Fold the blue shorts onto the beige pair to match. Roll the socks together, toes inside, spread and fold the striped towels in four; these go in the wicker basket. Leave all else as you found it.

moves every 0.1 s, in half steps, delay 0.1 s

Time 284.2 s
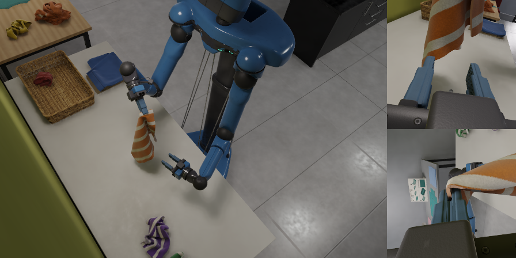C556 R457818482541547422456585528004e461858556 L482882459424512564565498576045e562868493

L474482542503528504497
L474480542503528504500
L475480540503528504500
L480486532503522504500
L486490523502516502500
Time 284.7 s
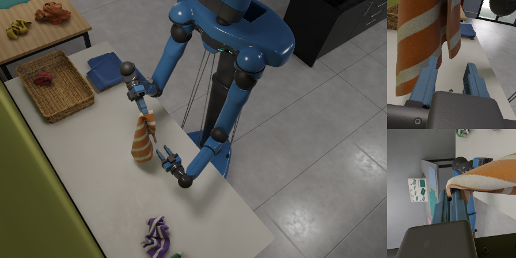C556 R457818482541547422456585528004e461858556 L475877471444507583583500556037e554864487

L494494511502508502500
L498496502
L500498500500500500500
hold
hold
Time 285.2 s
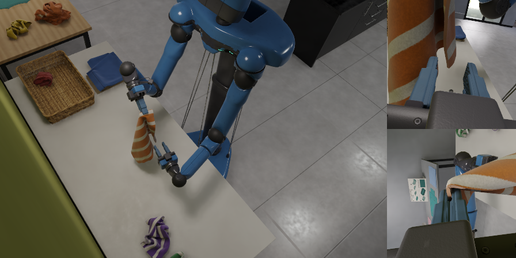C556 R457818482541547422456585528004e461858556 L473875474450505587587500550037e550863486

hold
L500500500
hold
L500500500
hold
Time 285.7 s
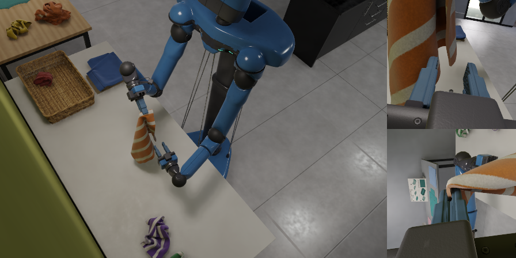C556 R457818482542547422456585528004e461858556 L473875474450505587587500550037e550863486

hold
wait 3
L491500516500500500496
L484502532500500500494
L481502536
L479500537
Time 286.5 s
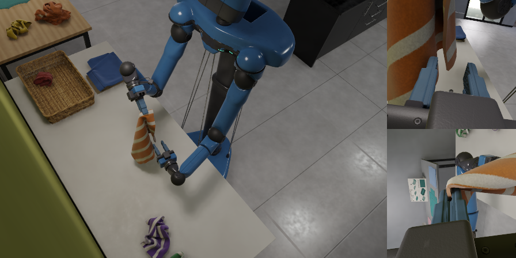C556 R457818481541547422456585528004e461858556 L471876477450505587587500550037e550864488

L479500537500500500497
L482502534
L489502518
hold
hold
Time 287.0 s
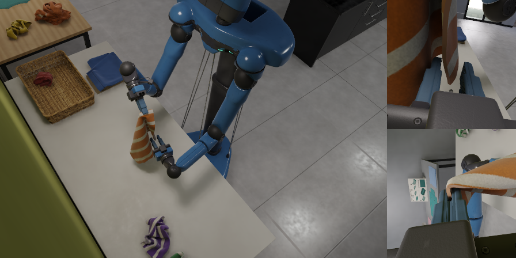C556 R457818482542547422456585528004e461858556 L466876486450505587587500550028e550865492

L502500500500500500472
hold
L500498502
hold
hold
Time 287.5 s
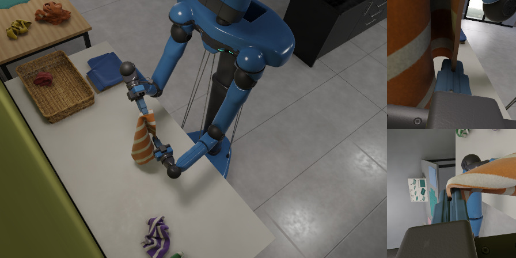C556 R457818482542547422456585528004e461858556 L466876485450505587587500550003e550865492

L500500500
hold
hold
hold
hold
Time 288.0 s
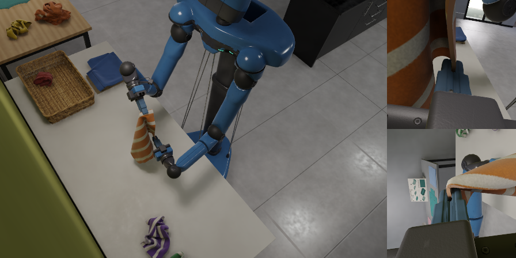C556 R457818482542547422456585528004e461858556 L466876485450505587587500550003e550865492

hold
hold
hold
hold
hold
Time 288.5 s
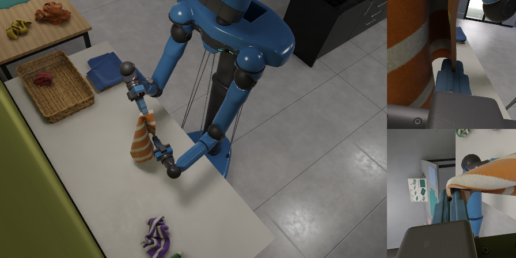C556 R457818482541547422456585528004e461858556 L466876485450505587587500550003e550865492

hold
hold
hold
hold
hold
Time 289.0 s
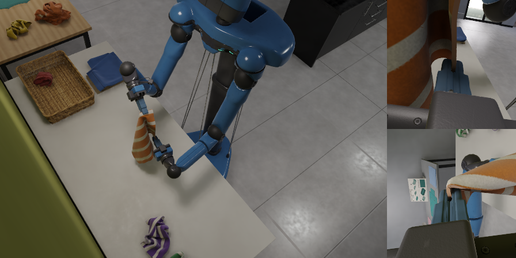C556 R457818482542547422456585528004e461858556 L466876485450505587587500550003e550865492

hold
hold
hold
hold
hold
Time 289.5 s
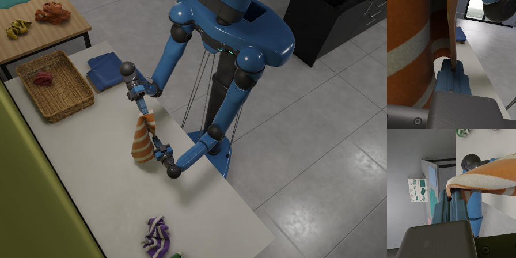C556 R457818482542547422456585528004e461858556 L466876485450505587587500550003e550865492

hold
hold
hold
hold
hold
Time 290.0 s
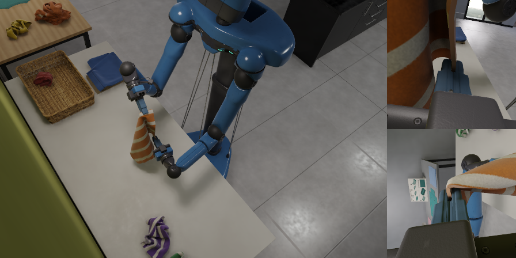C556 R457818482542547422456585528004e461858556 L466876485450505587587500550003e550865492

hold
hold
hold
hold
hold
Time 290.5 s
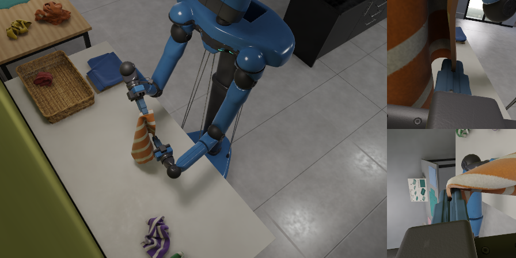C556 R457818482542547422456585528004e461858556 L466876485450505587587500550003e550865492

hold
hold
hold
hold
hold
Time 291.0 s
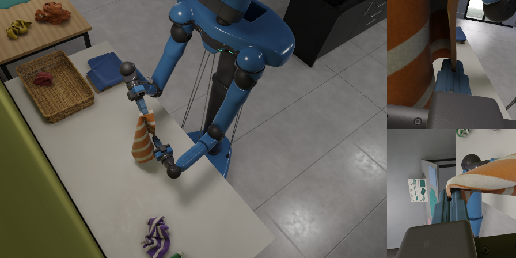C556 R457818482542547422456585528004e461858556 L466876485450505587587500550003e550865492

hold
hold
hold
hold
hold
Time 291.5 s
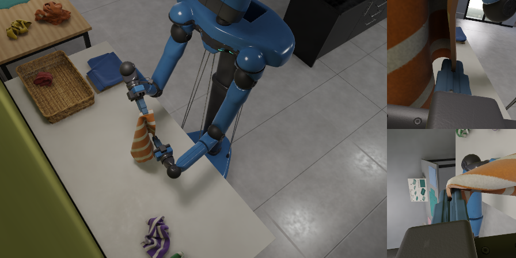C556 R457818482542547422456585528004e461858556 L466876485450505587587500550003e550865492

hold
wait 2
L502498500
R496500499499502496500 L504494491494496499500
R492502500502506491500 L508488480487494498500
R487504498504508489500 L514480469481490498500
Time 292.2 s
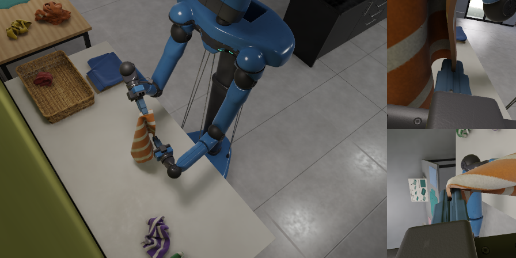C556 R456818481542547422457586528004e461858557 L466875485449507586586501551003e551865492

R483504497506510487500 L519476462475486495500
R483504497507510484500 L520474457473486495500
R483504497505510485500 L520472455475486497500
R481506496505512485500 L520472455475486495500
R481506498507512482500 L518474458473486495500
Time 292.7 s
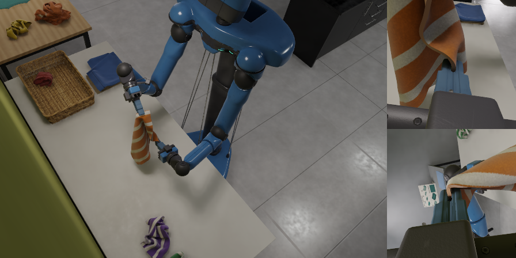C556 R452819481541545421471589536004e461859558 L471869474440527575580510560003e555866492

R481506498507510482500 L518472456473486497500
R481506498505510485500 L520472455473484497500
R483506497505512485500 L520472455473484495500
R483508497507512484500 L518472458473486495500
R483512495507510484500 L515474460473486495500
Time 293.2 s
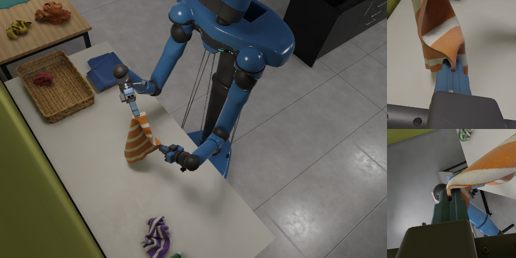C556 R447821480539544419490589544004e460859559 L476862461432548556571523566003e556866490

R483514495505510485500 L511476463473486495500
R483516497505512485500 L509476464473486495500
R485520497507512482500 L508474466473486495500
R485522497507510482500 L506476468473484497500
R485522495505510485500 L503478473473484497500
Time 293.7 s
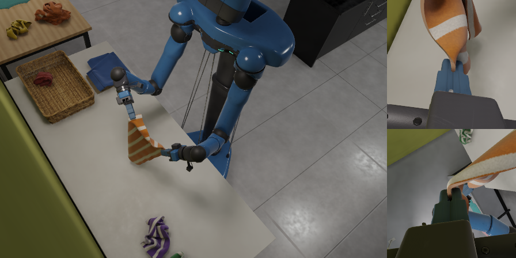C556 R442826478538543418509587549004e461860561 L480855451429563532564538567003e556865487

R487524494505512485500 L501478473473486495500
R487528496505512485500 L499476474473486495500
R485530495507510484500 L499476476473486495500
R485528495507510484500 L501476475473486495500
R487528496507512484500 L501476473473484497500
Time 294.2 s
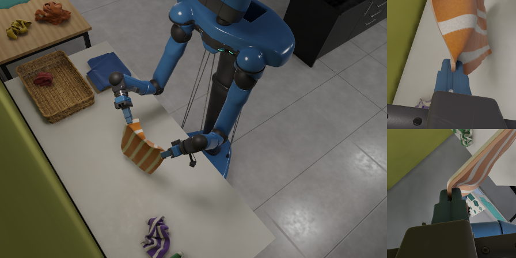C556 R438833477536542417527581552004e463862564 L480848443429570504556553564003e553864487

R487528496505512485500 L499476476473484497500
R485526495505510485500 L501476475473486495500
R485526495505510485500 L501476475473486495500
R489522496506510487500 L500480480479488496500
R491516498504506491500 L502486487485492497500
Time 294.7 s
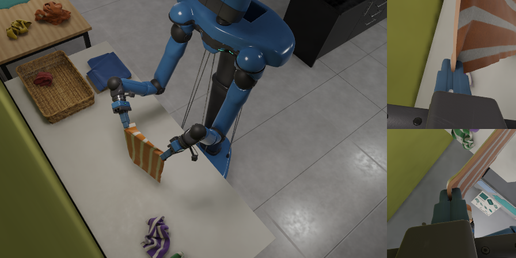C556 R434841475534541415544573553004e465863566 L480842436433571476550566556003e550863488

R496508499501504496500 L503492493492496500500
L502498498
hold
hold
hold
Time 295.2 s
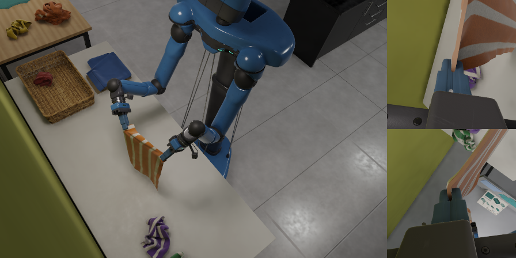C556 R433843475533541415549569552004e465864567 L480840434435570469549569553003e549863488

hold
hold
hold
L500498500498500500500
hold
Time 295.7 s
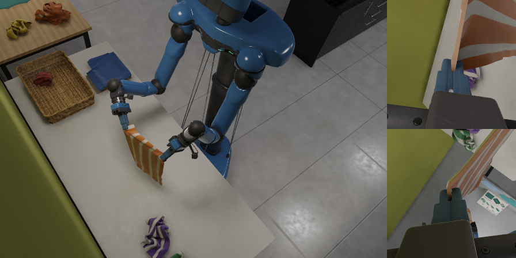C556 R433843475533541415549570552004e465864567 L480840434435570469549569553003e549863488

hold
hold
hold
hold
hold
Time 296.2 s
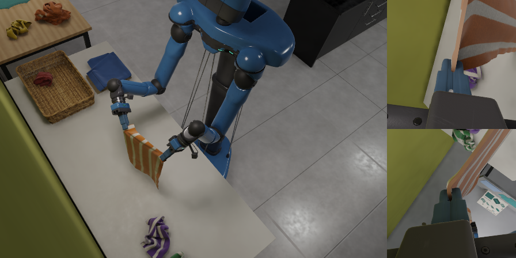C556 R433843475533541415549570552004e465864567 L480840434435569468549569553003e549863488

hold
hold
hold
hold
hold
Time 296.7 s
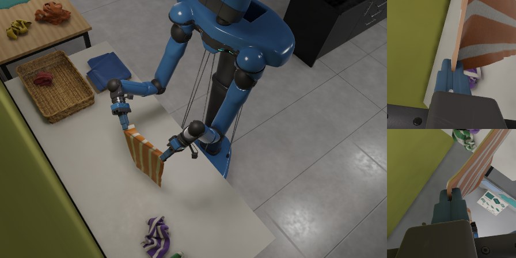C556 R433843475533541415549570552004e465864567 L480840434435569468549569553003e549863488

hold
hold
hold
hold
hold
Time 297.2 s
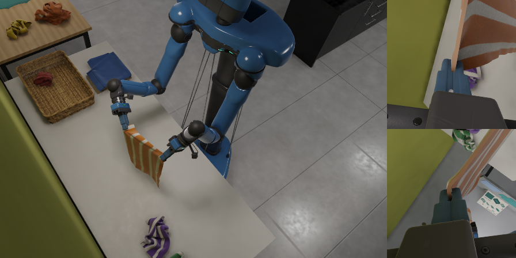C556 R433843475533541415549570552004e465864567 L480840434435569468549569553003e549863488

hold
hold
hold
hold
hold
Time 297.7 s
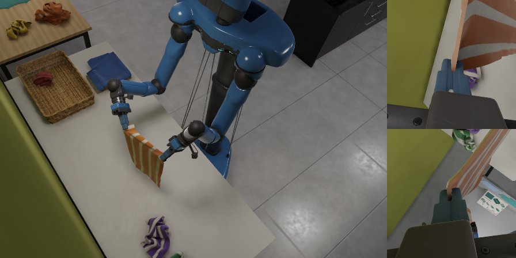C556 R433843475533541415549570552004e465864567 L480840434435569468549569553003e549863488

hold
hold
hold
hold
hold
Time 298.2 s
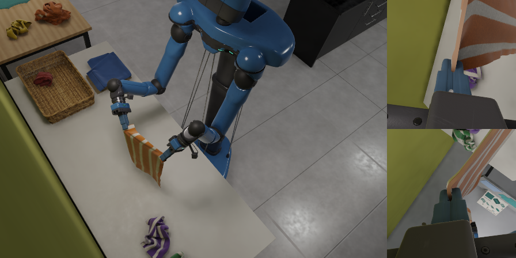C556 R433843475533541415549570552004e465864567 L480840434435569468549569553003e549863488

hold
hold
hold
hold
hold
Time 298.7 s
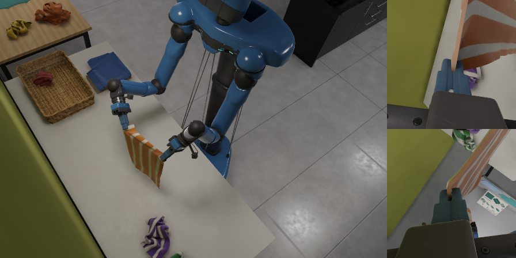C556 R433843475533541415549570552004e465864567 L480840434435569468549569553003e549863488

R498500500
R490502492 L492500489
R480506480 L481500477
R466512464 L469502465
R459516455 L461502457
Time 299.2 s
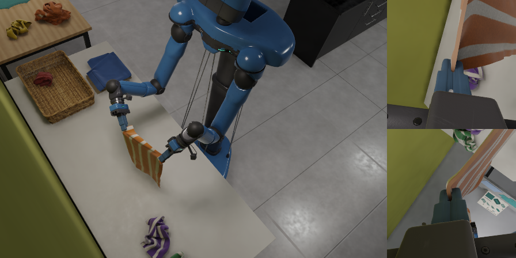C556 R431844473533541415549570552004e464863565 L478840432435570469549569553003e548862487

R464520462502500500500 L466506462500500500500
R475522476 L477508476500500500500
R498524500502500500500 L502516502502500498500
R521528524504500497500 L523524524504500497500
R536532540505502495500 L538530539504500497500
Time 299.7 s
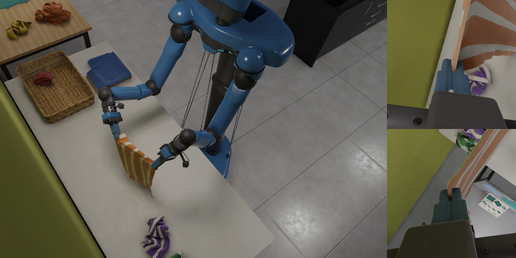C556 R424850465534542416549568554004e460859561 L471843424436571470550568554003e545860483

R542534547505502495500 L543532545505500495500
R542536547506500497500 L543536545505500495500
R539538543506500497500 L541538543505500495500
R537540542505500495500 L539540543505500495500
R537540544507500495500 L539542541505500495500
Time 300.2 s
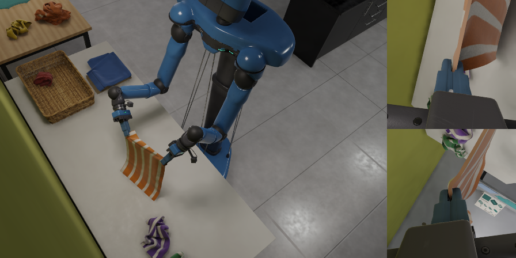C556 R435860477535545417552564556004e471866571 L482853436439574472552564557003e554866494

R537542542507502497500 L537544542505500495500
R534544540506502499500 L536544540505500495500
R534546538506502499500 L536548538506500497500
R534550536508502498500 L536550536506500497500
R532550537508502498500 L534550536505500495500
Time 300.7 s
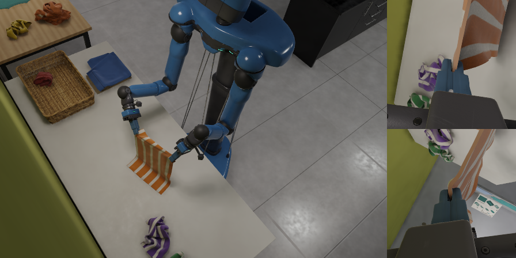C556 R444872488535548420555559559004e483871581 L492865447442578476555559560003e566871507

R532548537507502497500 L534550536505500495500
R532548537508502498500 L534550536505500495500
R532548537506502499500 L536550538505500495500
R532548537506502499500 L536550538503500495500
R532548537508502498500 L534550536503500495500
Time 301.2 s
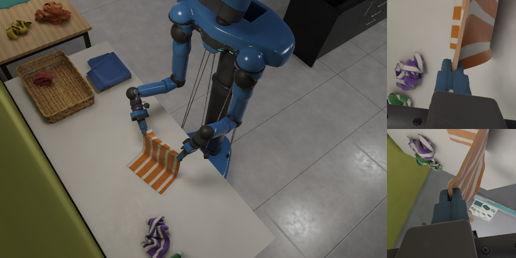C556 R454886497535552422557554562004e495872591 L501880457446582480557553562003e578872521

R532548537508502498500 L534550536505502495500
R532550537508502498500 L534550536506500497500
R534550536508502498500 L534550536506500497500
R534548536508502498500 L536550536505500495500
R532548537508502498500 L536550536505500495500
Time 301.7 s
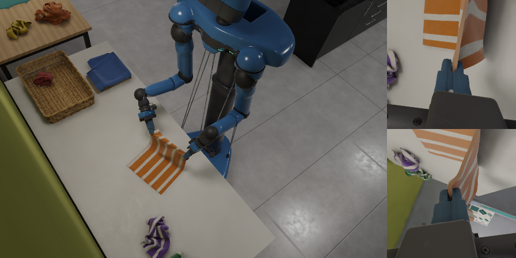C556 R463900507534557425559549564004e507871599 L511894467449584483559549564003e590869535

R531548535508502498500 L534550536505500495500
R531548535508502498500 L534552536505500495500
R531548535507502497500 L534552536505500495500
R529546535509502496500 L534552536507500493500
R529546535511502496500 L533552534509500492500
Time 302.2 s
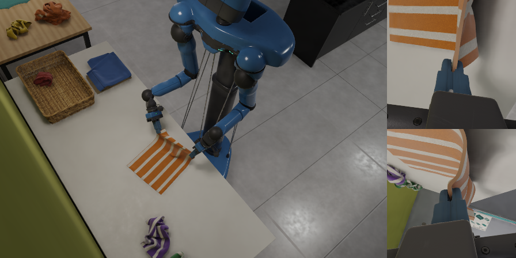C556 R472913517534561429562543566004e516869606 L520908477452587487561543566003e598864547

R528544531513502495500 L533554534510500490500
R528544531515502495500 L533556534510500490500
R527542531515502495500 L531556535512500489500
R526540530515502493500 L531552533512500489500
R521532524513502495500 L525542526508500490500
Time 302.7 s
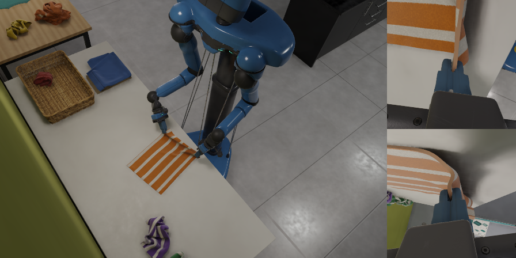C556 R480926526536568436565531570004e521866610 L529924487460592496565531570003e602861552

R516522517509500496500 L518530519507500493500
R508512509 L510516510
hold
hold
hold
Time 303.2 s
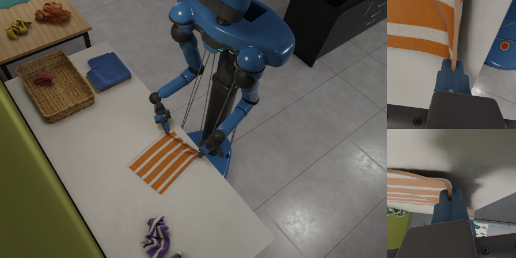C556 R484931530538571441566524571004e522866611 L533931491465594501566524571003e602861553

R493490495 L493488493
R486478489 L485474487
R478468482 L477462478
R471460475 L470454473
R468458470 L468450470
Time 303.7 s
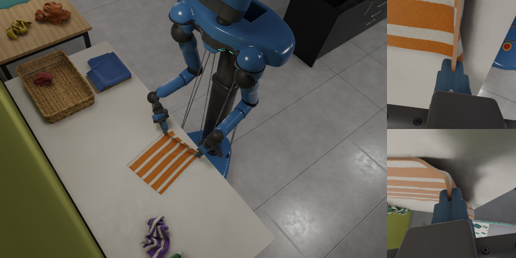C556 R480926527538571441566524571004e520867610 L529925488465594500566525571003e601862550

R468462470502500500500 L467454468502500498500
R465466468504500497500 L465460466504500497500
R464470464504500497500 L462464463504500497500
R462474463504500497500 L459470459505500495500
R462478461505502495500 L457474457505500495500
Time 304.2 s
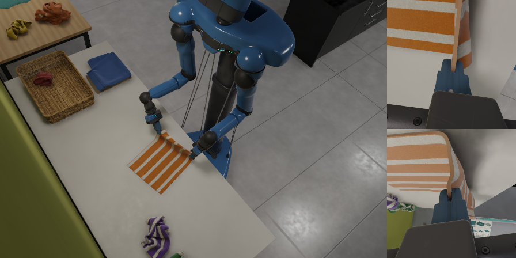C556 R471916517539572442566522572004e510870603 L519913478467594502566522572003e593868538

R461482459507502495500 L457478457507500495500
R462484461507500495500 L459482457507500495500
R462490461507500493500 L459488455507500493500
R462494461507500493500 L459494457509500492500
R464500460509500492500 L459502457509500492500
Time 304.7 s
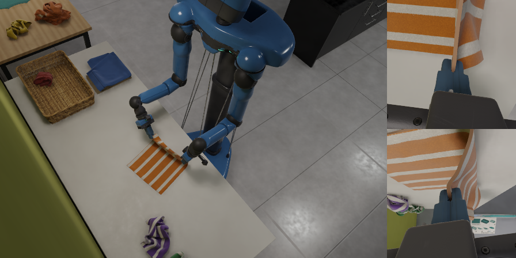C556 R460912506543572446568513572004e496872591 L507909466472596508567513573003e577872520

R464506460511500492500 L461508457509500492500
R464512460511500492500 L461514457510500490500
R464516460512500489500 L461518457512500489500
R466518462512500489500 L461522457512500489500
R466520462510500490500 L461524457510500490500
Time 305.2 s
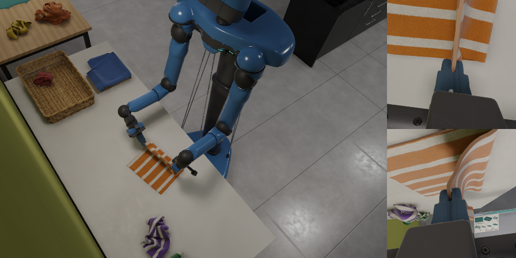C556 R450915495551573454568499573004e481870577 L496912454481596519568499573003e562870503

R466524464511500492500 L463526458510500490500
R469526465511500492500 L466530462510500490500
R471530467511500494500 L468536463510500490500
R472532469511500494500 L471540465510500490500
R476534470509500494500 L473542469508500490500
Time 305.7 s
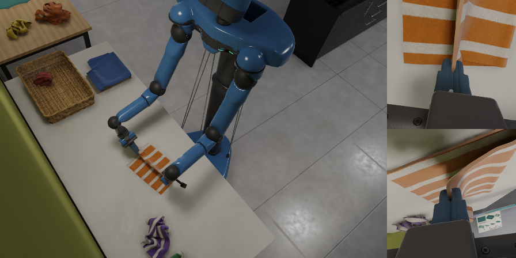C556 R441923485557573462567486573004e466862562 L486922443491595529568484572003e547862487

R479534474509502496500 L476542472509500492500
R482528481507500497500 L481534477507500493500
R487522484506500497500 L487524484505498495500
R492514491 L492516491504498497500
L497506496502500498500
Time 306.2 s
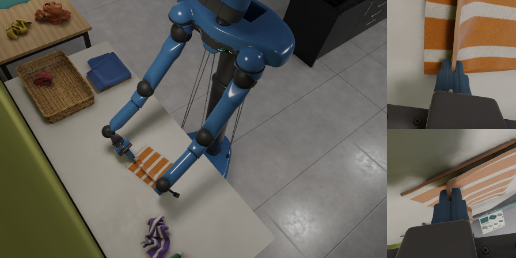C556 R436931479560572466566478571004e450847547 L480931437497593536566475571003e533848472

L502500500
hold
R500500500
hold
hold
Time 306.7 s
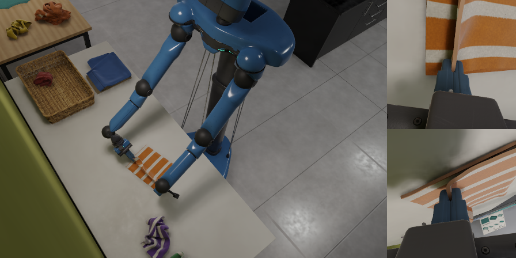C556 R436931479560573466567478571004e448844545 L480931437498593536566474571003e531845470

hold
hold
hold
hold
hold
hold
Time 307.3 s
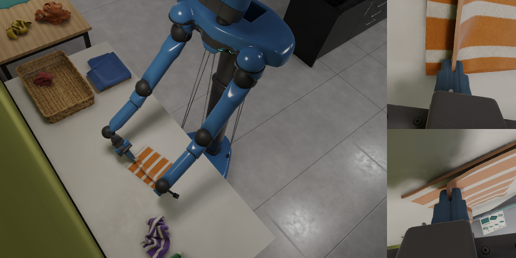C556 R436931479560573466567478571004e448844545 L480932437498593536566474571003e531845470

R498500498500500500510 L500500500500500500511
R495500497498500502524 L500500500500500500525
R495500495496500503500
R497500496496500503530 L500500500500500500531
R497500494496500503500
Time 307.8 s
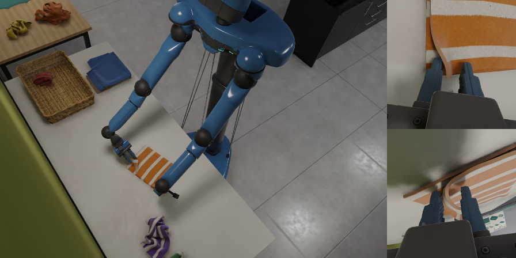C556 R435931478559573465567480572034e447843544 L480932436498593536566474571033e531845469

R497500494497500505503 L500500500500500500503
R492490489493500507500 L495492493495500505500
R489480486492498512503 L489480486490500510503
R486468480487498517500 L484470481484498513500
R486462480486496521500 L481462477481496516500
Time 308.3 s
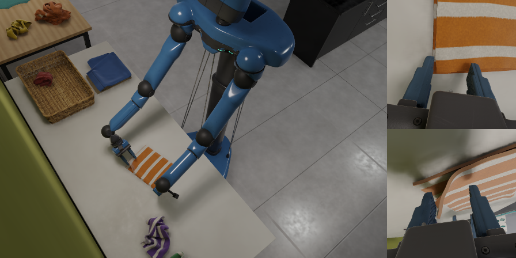C556 R432928475553575461567490573047e451848547 L478929434493595531567481572047e533848472

R497466493488490523500 L485466487486488511500
R507474507490484524503 L491474496493480503503
R515482515492482524500 L496480499498476498500
R518482519494480524500 L496480501499474496500
R518482521494478524500 L496482503499474496500
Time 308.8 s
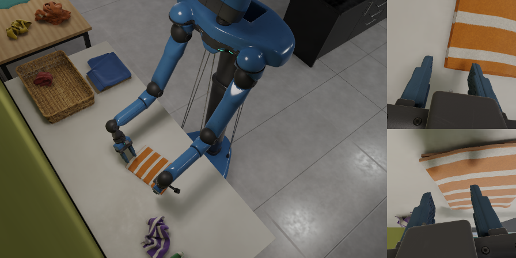C556 R433921475541582460557512581050e462858556 L475921431484597520555492583050e538855478

R518484519494478524500 L498482502500474498500
R518484519494478524500 L498480502500474498500
R518482521494478524504 L498480502499474496504
R518482521496478523500 L498480502499474496500
R516482519496480523505 L498482502499474496505
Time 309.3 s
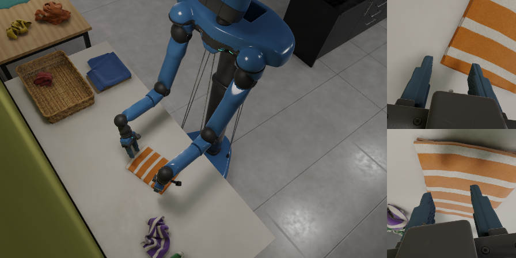C556 R438916481529588463534527590050e472865563 L475916432483597515532491594051e540857481

R516482517494480522500 L496482503499474496500
R518482517494478522505 L496482503499474496500
R518482519494478524500 L498480502499474496500
R516482519494480524500 L500482502501474496500
R513486516496484519500 L498484502500480498503
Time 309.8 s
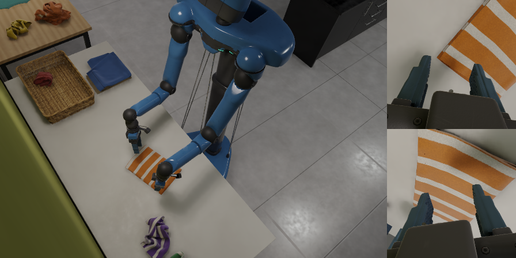C556 R443911486516591462509537593056e480869570 L474911433483598510506491599055e540858483

R510490510498488513500 L498488502500486498500
R505494503499494506500
L500498500500498500500
R500502500
hold
